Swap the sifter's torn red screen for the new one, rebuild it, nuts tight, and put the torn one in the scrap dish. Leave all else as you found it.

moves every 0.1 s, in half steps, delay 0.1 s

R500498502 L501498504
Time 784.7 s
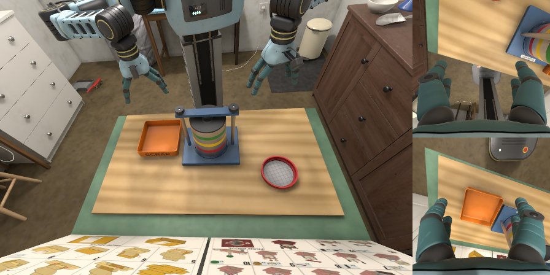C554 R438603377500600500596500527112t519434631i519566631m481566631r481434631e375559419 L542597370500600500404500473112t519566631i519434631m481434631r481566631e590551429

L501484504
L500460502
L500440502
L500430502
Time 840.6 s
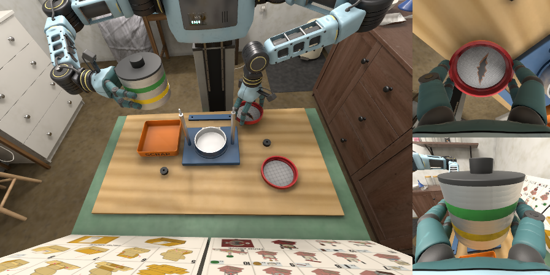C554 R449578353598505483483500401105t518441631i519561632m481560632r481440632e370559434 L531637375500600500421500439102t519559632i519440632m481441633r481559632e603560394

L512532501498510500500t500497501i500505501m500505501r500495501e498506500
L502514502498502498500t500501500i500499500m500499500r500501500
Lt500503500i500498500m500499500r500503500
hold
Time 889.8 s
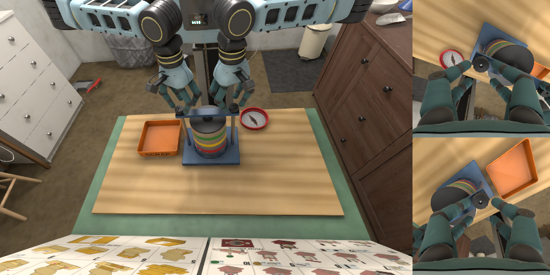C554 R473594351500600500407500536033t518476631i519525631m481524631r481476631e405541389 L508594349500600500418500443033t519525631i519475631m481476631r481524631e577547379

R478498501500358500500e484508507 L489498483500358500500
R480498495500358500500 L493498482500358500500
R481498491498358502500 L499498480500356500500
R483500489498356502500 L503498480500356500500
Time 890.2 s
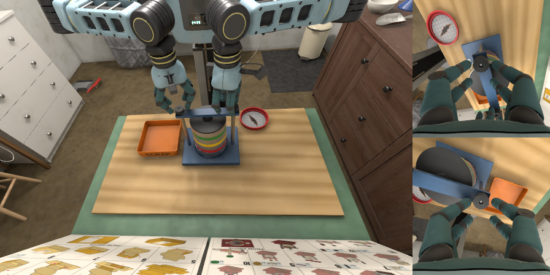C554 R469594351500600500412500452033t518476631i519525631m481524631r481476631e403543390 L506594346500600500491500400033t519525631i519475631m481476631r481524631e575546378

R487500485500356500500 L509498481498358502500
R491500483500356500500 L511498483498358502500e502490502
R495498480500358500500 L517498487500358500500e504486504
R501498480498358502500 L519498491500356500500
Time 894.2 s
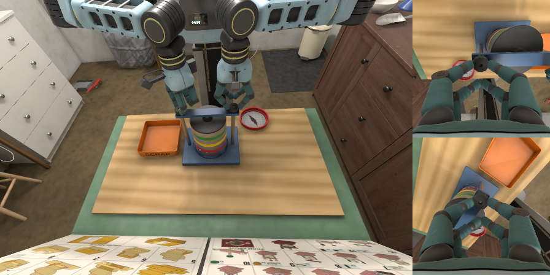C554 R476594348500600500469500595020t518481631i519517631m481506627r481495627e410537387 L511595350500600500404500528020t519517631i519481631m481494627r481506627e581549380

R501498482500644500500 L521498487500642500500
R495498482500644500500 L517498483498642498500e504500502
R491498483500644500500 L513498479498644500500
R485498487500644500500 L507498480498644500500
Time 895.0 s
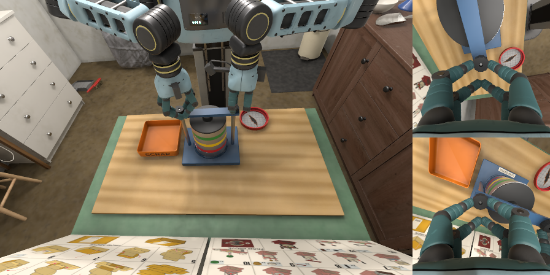C554 R472594342500600500599500514020t518481631i519517631m481506627r481495627e411532389 L515595343499600500545500589019t519517631i519481631m481494627r481506627e581551380

R482498505500598500500t500504499i500495498m500498499r500502499 L489498489498598500500t500496499i500505498m500502499r500498499
R488498507500558500500t500499500i500501500m500501500r500499500 L492498494498558500500t500501500i500499500m500499500r500501500
R494498506500526500500t500496500i500503500m500503500r500497500 Lt500503500i500497500m500497500r500503500
Rt500494500i500504500m500507501r500493501 L498498502500508500500t500505500i500495500m500493501r500507501
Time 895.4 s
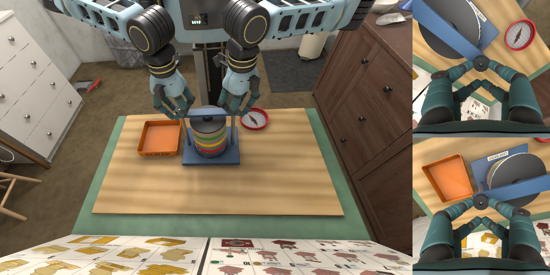C554 R470594343500600500595500468024t518480631i519520632m481508628r481493628e410531390 L513594342499600500580501560024t519519632i519479631m481493627r481508627e579551379

Rt501494500i500506499m500512502r500487502 Lt500507500i500493500m500488503r500512503
Rt501498500m500513503r500487503 Lt500505500i500497500m500487503r500513503
Ri500503500m500511503r500489503 Lt500502500m500489503r500511503
Ri500501500r500493502 Lm500493502
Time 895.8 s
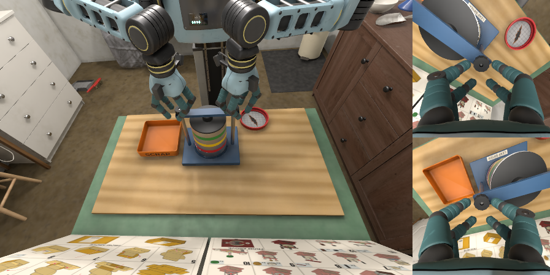C554 R470594343500600500595500467034t519475631i519525631m481520630r481480630e410531390 L513594342499600500580501560035t519525632i519475631m481480630r481520630e579551379

Ri500499500m500504501 Lm500496501r500504501
R506498502500470500500i500499500 L504500506500470500500
R512500499500422500500r500498500 L509500511500422500500
R518500501500382500500m500501500 L511500517500382500500
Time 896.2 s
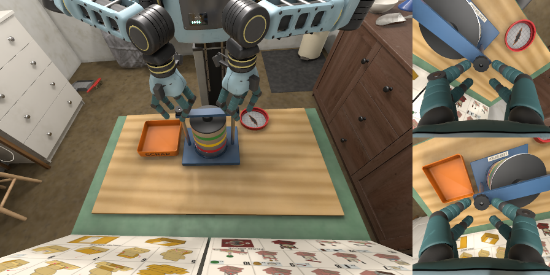C554 R471594343500600500599500485033t519476631i519525631m481524631r481476631e410532389 L514595342499600500568501573034t519525632i519475631m481477631r481523631e580551379

R522498505500364500500r500499500 L509498521500364500500m500499501
R523498511498358500500 L505498524500358500500
R519498515498358500500 L501498524500356500500m500499500r500501500e506490504
R515500517500356500500e502512496 L495500524500356500500
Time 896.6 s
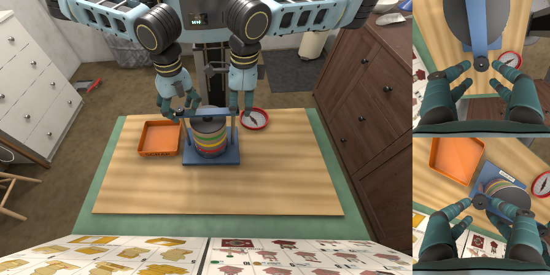C554 R474594344500600500577500564033t519476631i519524631m481524631r481476631e411535387 L515594346500600499491501600034t519525632i519475631m481476632r481524631e582551380

R511500519500358500500 L491500523500358500500
R507500522500358500500 L487498519500358500500
R503500524500358500500 L483498517500356500500
R497498524500356500500 L481498513500356502500
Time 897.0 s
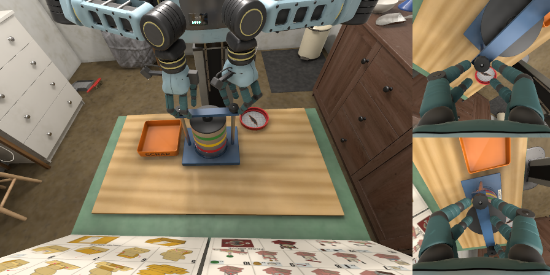C554 R476594347500600500501500600033t519476631i519524631m481524631r481476631e410537387 L513595349500600499418501557034t519525632i519475631m481475631r481524631e582549380

R493498522500356500500 L479500509500356502500
R489500521500356500500 L478500503500358502500
R485500519500358500500e484510505 L478500499500358500500
R481500513498358500500 L480498495500358500500
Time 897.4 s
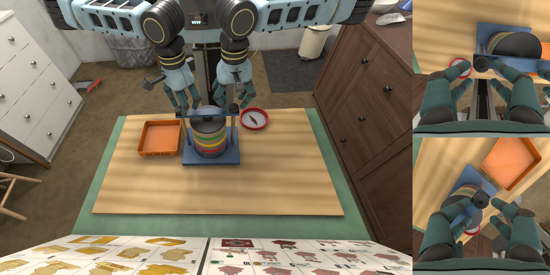C554 R474595350500600500423500564033t519476631i519524631m481524631r481476631e407540388 L509595350500600500404500473034t519525632i519475631m481475631r481524631e579548379

R479498509498358500500 L481498489500356500500
R478498505500356500500 L485498487498356500500
R478500503500356502500 L489500483498356500500e480488495
R480500497500358500500 L493500482498358500500e484486497
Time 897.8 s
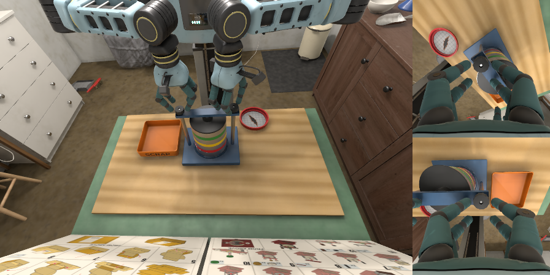C554 R471594351500600500402500482033t519476631i519524631m481524631r481476631e404542389 L506595347500600500459500409034t519525632i519475631m481475631r481524631e576547378

R481500491500358500500 L499498480500358502500
R483498487500358500500 L503498480500358502500
R487498485498356500500e500510498 L507498482500356500500
R491500483498356500500e502506498 L513500483500356500500
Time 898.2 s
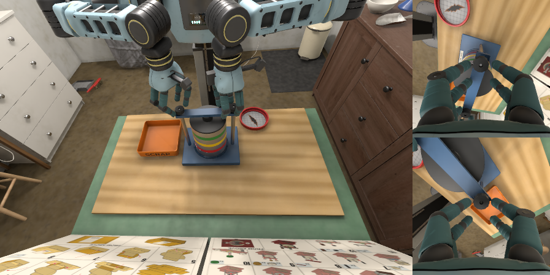C554 R467594349501600500450500413033t519476631i519524631m481524631r481476631e402545389 L506595343500600500544500410034t519525632i519475631m481475631r481524631e574545378

R497500482498356500500 L517500487498356500500
R501500480500358502500 L519498491498358500500
R507498482500358502500t500501500i500499500m500499500r500501500 L522498495498358500500t500498499i500501500m500501500
R507498486498382500500t500508500i500492500m500492500r500508500 L518498499500382500500t500494499i500511500m500511500r500490500
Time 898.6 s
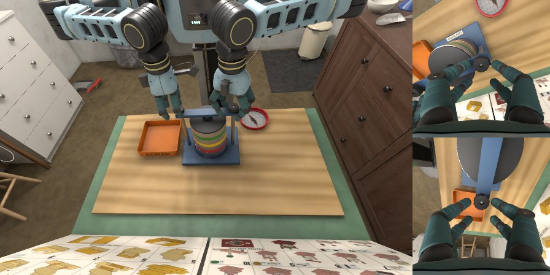C554 R467595345500600500535500406033t519476631i519524631m481524631r481476631e404546388 L509595341501600499597499476034t519525631i519475631m481475631r481524631e575544379

R507498492498422500500t500507498i500489497m500489497r500511497 L514500501500422502500t500493500
R504498498498460500500t500505500i500495500m500495500r500505500 L506498502500462502500t500497499i500504499m500504499r500496499
Rt499500500i500501500m500496500r500504500 L502498502500486500500t500491497i500515494m500512495r500488495
R500498502t500499500m500498501r500502501 Lt500482492i500528486m500523487r500476488
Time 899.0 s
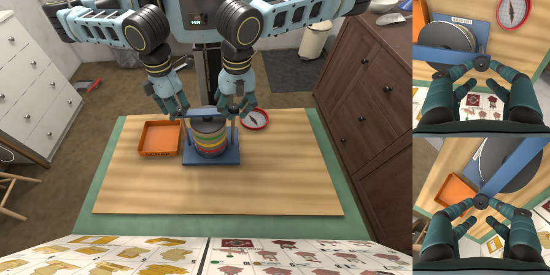C554 R468594344500600499565499424024t519480631i519520631m481517630r481483631e405547388 L511595341500600500599500511023t519520630i519480631m481485630r481516630e577544379

Rt500508497i500487495m500489496r500511496 Lt500477489i500535480m500530482r500470483
Rt500518492i500473488m500477488r500523488 Lm500521487r500479487
Rt500525488i500463480m500469480r500531480 Lt499476489i500536479m500521487r500480487
R498498506500530500500m500477485r500523485 L496498502500530500500m500520488
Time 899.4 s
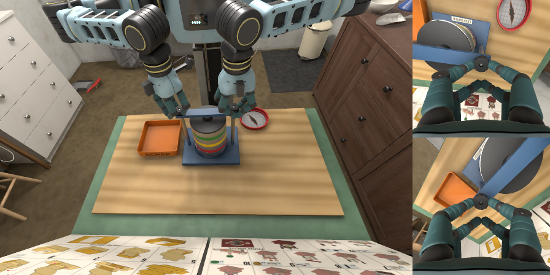C554 R468595344500600499566499424020t519483630i519518630m481505626r481495626e405547388 L511595341500600500599500511020t519518629i519482631m481495625r481505626e577544379

R495498512500576500500m500478486r500522486 L488498503500576500500
R493498520502616500500e490492507 L482498505500616500500t500477490
R495498524502634498500e489488509 L481498509500636500500
R499498524500640498500e489490509 L483498515500642500500
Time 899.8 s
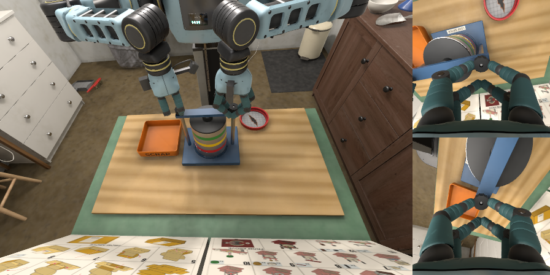C554 R467595346500600500514500401019t518483630i519518630m481505626r481495626e403546389 L508595341500600500589500455019t519517630i519482631m481495626r481505626e575545379

R504498526500642500500e496490504 L485498519500642498500
R509498523502642500500e500490502 L489498521500642498500
R513498521502642500500e504488500 L493498522500642498500
R517498519500640500500e508488498 L497498524500644500500
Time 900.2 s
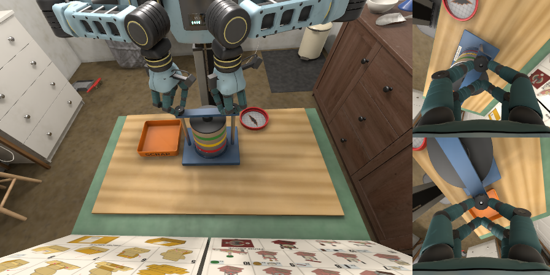C554 R468595350500600500433500425019t518483630i519518630m481505626r481495626e403543390 L506595344501600500523500403019t519517630i519482631m481495626r481505626e574546378

R519498515500640500500e510486497 L503498524500644500500
R521498511500642498500 L509498523500642500500
R522498507500642498500 L513498521500642500500
R522498501500642498500 L517498519500642498500
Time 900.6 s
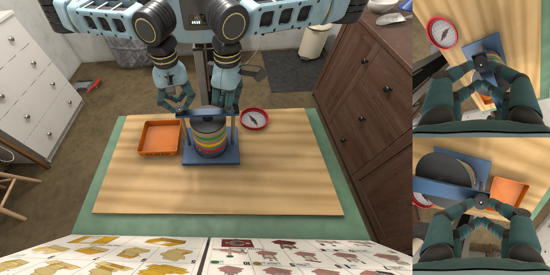C554 R471595351500600500400500491019t519483630i519518630m481505626r481495626e404542389 L506595348500600500449500414019t519517630i519482631m481495626r481505626e576547378

R522498497500642500500 L519498515500642498500
R520498493500642500500 L523498511500642498500
R517498489500642500500e524484493 L524498505500644500500e518502507
R513498485500640498500e520484495 L524498501500644500500
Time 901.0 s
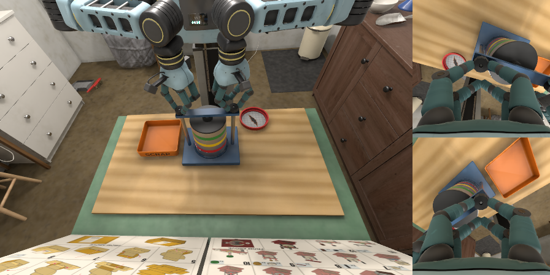C554 R475595349500600500437500577019t519483630i519517630m481505626r481495626e408539388 L510595350500600500400500494019t519517630i519482631m481495626r481505626e580549380

R509498483500640498500e520484495 L524498497500642500500
R507498486500612498500 L518498495500612500500
R504498492500566500500 L512498497500564500500
hold
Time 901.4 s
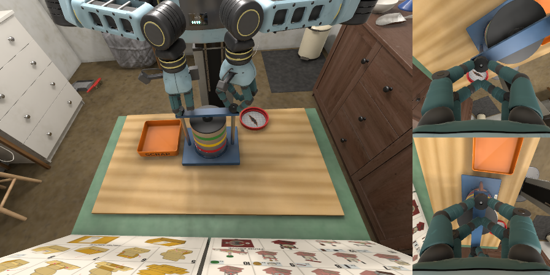C554 R476595347500600500497500600019t518483630i519517630m481505626r481495626e410537387 L513595349500600500418500557019t519517630i519482631m481495626r481505626e582549380

L502498502500506500500
hold
hold
R502498502500504500500 L502498502500504500500
R502498500500524500500 L504498500500520500500
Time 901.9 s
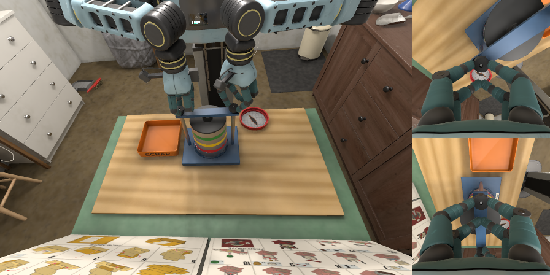C554 R476595346500600500503500600019t518483630i519517630m481505626r481495626e411537387 L513595349500600500421500562019t519517630i519482630m481495626r481505626e582549381

R502498496500546500500 L506498498500540500500
R500498494498560500500 L508498496500554500500
R500498494498566500500 L508498494500560500500
R498498494500566500500 L508498494500560500500
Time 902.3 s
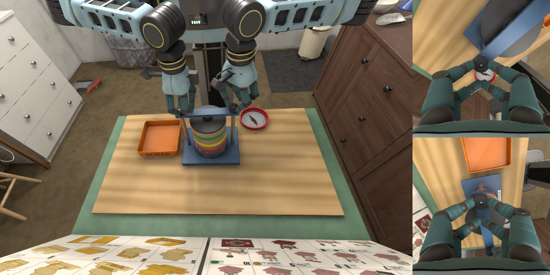C554 R476595345500600500528500596019t518483630i519517630m481505626r481495626e411536387 L514595348500600500438500578018t519517630i519483630m481495626r481505626e582550381

R498498494500564500500 L506498494498556500500
R498498496500544500500 L504498496498538500500
R500498500500524500500 L504498500498520500500
hold
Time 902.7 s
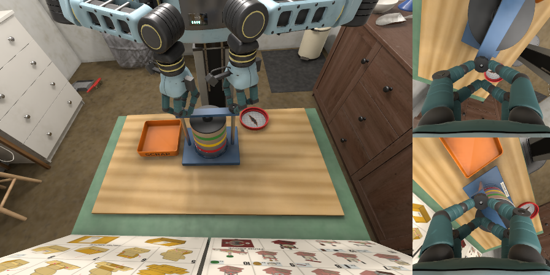C554 R475595344500600500558500582019t518483630i519517630m481505626r481495626e411536387 L514595347500600500463501593018t520517630i519483630m481495626r481505626e583550381

L502498502500502500500
hold
hold
L502498498500526500500
L504498494500548500500
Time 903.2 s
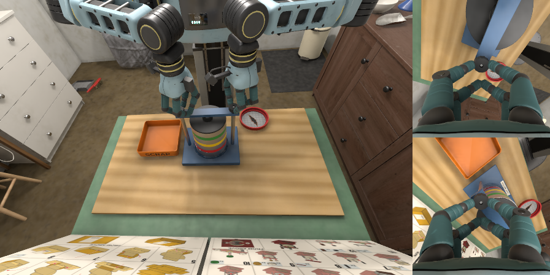C554 R475595344501600500559500581019t518483630i519517630m481505626r481495626e411536387 L514595347500600500464500593018t520517630i519483630m481495626r481505626e583550381

L504498496500544500500
hold
L502498500500510500500
L502498502
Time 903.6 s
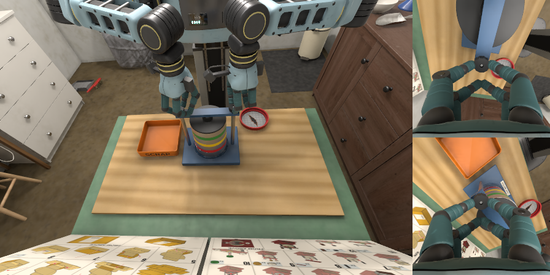C554 R475595344501600500559500581019t518483630i519517630m481505626r481495626e411536387 L515595346501600500485500599018t520518630i519483630m481495626r481505626e582550380

hold
Rt501518493i499473486m500483490r500517490 Lt499482492i500527486m500516491r500484491
Rt500506498i500490497m500494497r500506497 Lt500494498i500510496m500506497r500495497
Rt500499500i500501500m500501500r500499500 Lt500501500i500499500m500499500r500501500
Rt500497500i500503500m500503500r500497500 Lt500503500i500497500m500497500r500503500
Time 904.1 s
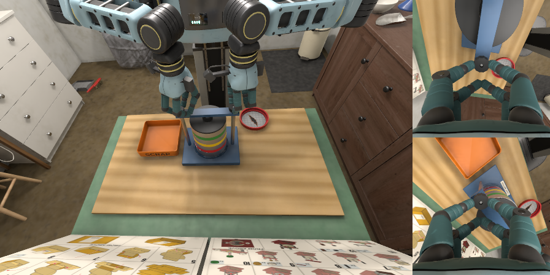C554 R475595344501600500559500581021t517481630i519518630m481506627r481494627e411536387 L515595346501600500487500599021t520519630i519482631m481494626r481507626e582550380

Rt500496500i500505500m500505500r500495500 Lt499505500i500495500m500495500r500504500
Rt501487500i500514500m500518503r500482503 Lt499513500i500487500m500482503r500517503
Rt501486501i500511501m500520504r500480504 Lt499513501i500489500m500480504r500519504
Rt501493500m500518503r500483503 Lt499507501m500482504r500517504
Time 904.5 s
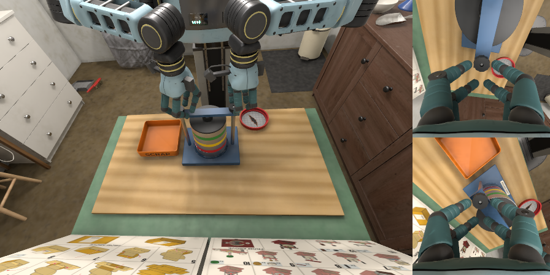C554 R475595344500600500560500580043t518470631i519528631m481519629r481480629e412536387 L515595346501600500487500599042t519530630i519472631m481481629r481519629e582550380

Rt500499501m500511502r500490502 Li500497500m500489502r500511502
Rt500502500r500494501 Lm500494501
R500496502 L500496502t500499500
R500476504m500502500 L502476502r500502500
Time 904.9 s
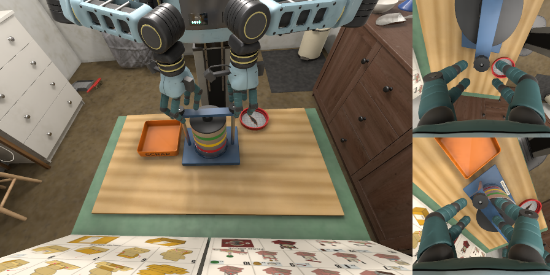C554 R475595344500600500560500580046t518469631i519531631m481530631r481470631e412536387 L515595346501600500487500599046t519532631i519469631m481470631r481529631e582550380

R503458512 L512452501500498500500
R513456541500498500500 L548442499498488500500m500499500
R525472577t500494500i500506500m500506500r500494500 L590446497500478500500t500506500i500494500m500493500r500507500
R537498608500494500500t500482500i500518500m500518500r500482500 L626462492500468500500t500517500i500483500m500482500r500518500
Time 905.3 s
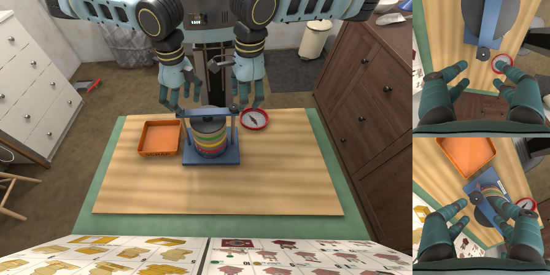C554 R477588350501600500559500581048t518468631i519531631m481532631r481469631e411533389 L522586345500600499481501598048t519532631i519468631m481469631r481531631e587547383

R544520628500492500500t500471500i500529500m500529500r500471500e496486508 L646478489500460500500
R546532635500488500500t500473501i500530500m500530500r500470500 L656488489500456500500i500488500m500488500r500512500
R548538637502488500500t500481499i500521499 L656490489500454500500
R558544631502488500500 L656490489500454500500
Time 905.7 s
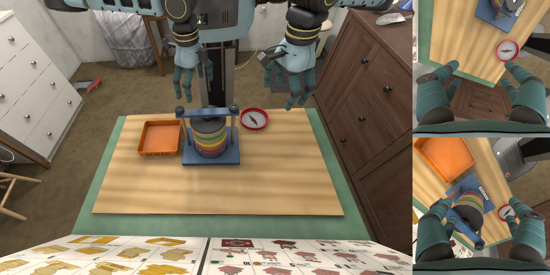C554 R485593372500600499554501584110t518437632i519562632m481562632r481438632e411530390 L548583343499600499457500590079t519548631i519453631m481453631r481547631e602548394

R571552618502488500500 L650492491500458500500
R591562585502486500500 L630494492500470498500e541498550
R609568547502486500500 L600494494502482498500
R620570503502486500500 L558496496
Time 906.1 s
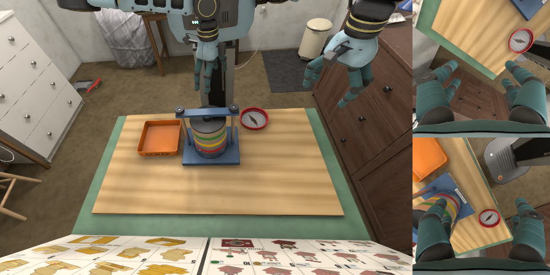C554 R500603388499600499548501588112t518434631i519566631m481566631r481434631e426531384 L572582341499600499440500580079t519548631i519452631m481452631r481548631e611549403

R622570470502488498500 L524498499
R617572453500488498500
R611578447500488498500 L498498502
R601590452498488498500
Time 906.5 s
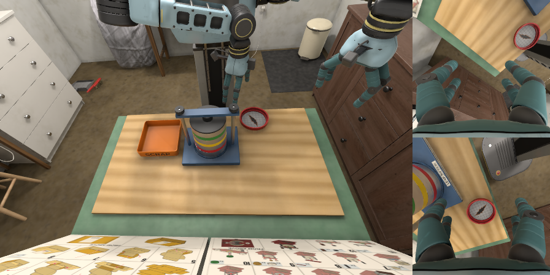C554 R519614382499600500542500591112t518434631i519566631m481566631r481434631e443538381 L575582340499600500439499579079t519548631i519452631m481452631r481548631e611549404

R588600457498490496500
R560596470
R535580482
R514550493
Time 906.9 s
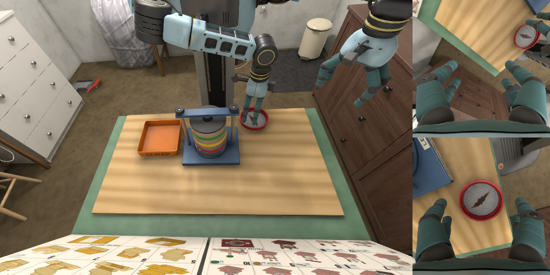C554 R534632375499600501537500593112t518434631i519566631m481566631r481434631e461553383 L575582340500600500439500579079t519548631i519452631m481452631r481548631e611549404

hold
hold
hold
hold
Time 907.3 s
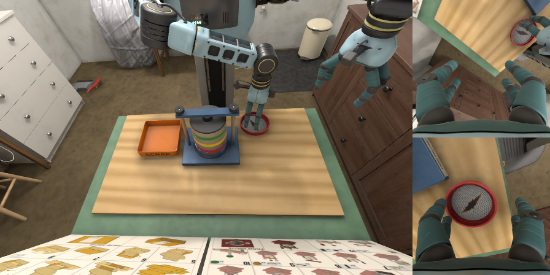C554 R534635375500600500537500593112t518434631i519566631m481566631r481434631e462554383 L575582341500600500439500579079t519548631i519452631m481452631r481548631e611549404

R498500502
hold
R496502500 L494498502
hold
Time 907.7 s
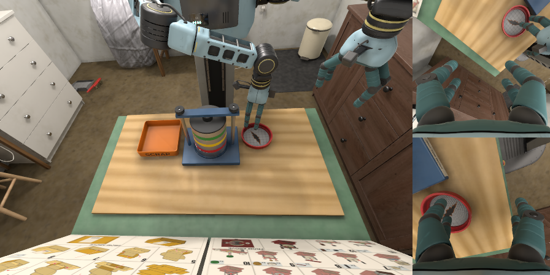C554 R534635374500600500537500593112t518434631i519566631m481566631r481434631e462554383 L575582341500600500439500579079t519548631i519452631m481452631r481548631e611549404

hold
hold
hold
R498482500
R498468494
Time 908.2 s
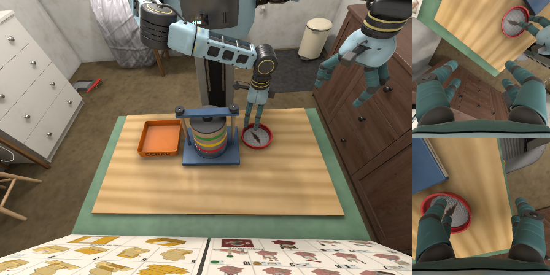C554 R534635374500600500537500593112t518434631i519566631m481566631r481434631e462554383 L575582340500600500439500579079t519548631i519452631m481452631r481548631e611549404

R496466474498500498500
R495478450498500496500
R495500424498500492500
R494520408497500490500
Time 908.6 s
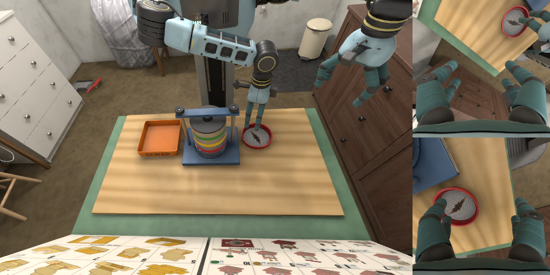C554 R534631367502600499537500593112t518434631i519566631m481566631r481434631e461554383 L575582341500600500439500579079t519548631i519452631m481452631r481548631e611549404

R495526416495500490500
R494522436
R496514466
R497506486
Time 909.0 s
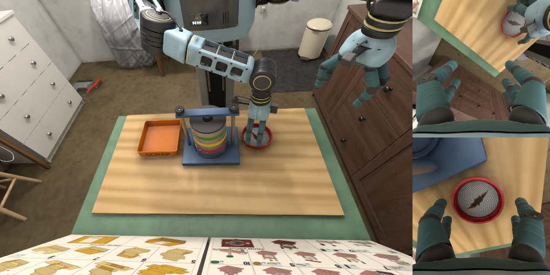C554 R533635354506600498537500593112t518434631i519566631m481566631r481434631e461558383 L575582340500600500439500579079t519548631i519452631m481452631r481548631e611549404

hold
hold
hold
R496514502
R496528504
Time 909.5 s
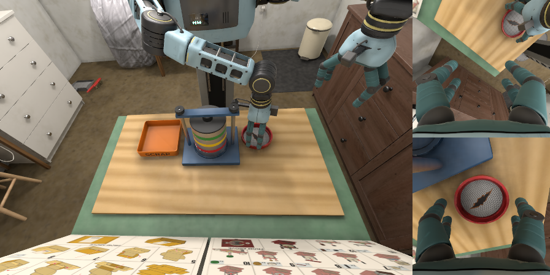C554 R533636353506600497537500593112t518434631i519566631m481566631r481434631e462559383 L575582340500600500439500579079t519548631i519452631m481452631r481548631e611549404

R498536504
R498532504
R498522502
Rt500506501i500494500m500494500r500506500
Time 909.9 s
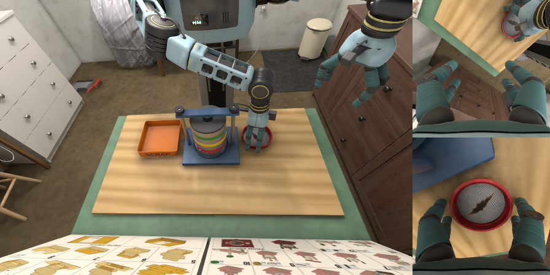C554 R533642353506600497537500593112t518434631i519566631m481566631r481434631e463562384 L575582340500600500439500579079t519548631i519452631m481452631r481548631e611549404

Rt500513501i500488500m500488500r500512500
Rt500512500m500488500
Rt500500501i500498501m500498501r500501501
Rt500505502i500489504m500490504r500508503
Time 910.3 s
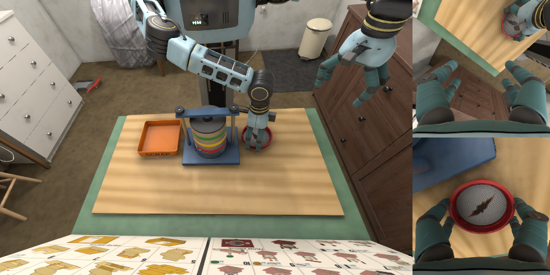C554 R533642353506600497537500593104t518440631i519561630m481560630r481441631e463563384 L575582340500600500439500579079t519548631i519452631m481452631r481548631e611549404

Rt500511504i500480505m500481505r500517505
R498496502t500514503i500479504m500479504r500520504
R496480504
R493458508m500481503r500520503
